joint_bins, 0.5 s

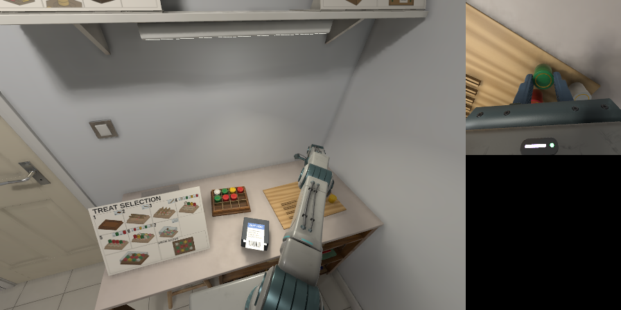R joints 42 84 5 31 -6 64 -78, 604 -465 47, 0 -1 -100, 63 -77 1, 34. Torso joints 594. Base. Head -14 40. Camera 6 129 855, 74 -19 -64, -24 -97 0

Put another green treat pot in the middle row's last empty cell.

128 107 128 150 128 127 130 0 128 128 128 128 128 128
